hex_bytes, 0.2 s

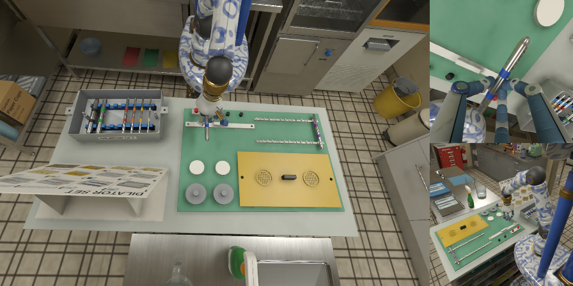R 14 631 387, -11 99 -1, -99 -12 -3, 8, tips 0 -21 146, 8 5 144, -5 4 145. Base. Camera 732, 7 91 42, 100 -8 0

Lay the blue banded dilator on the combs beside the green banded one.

7F5A6D8527C180A7F6FFF80080080080C7FC80A7F07F5803800800800
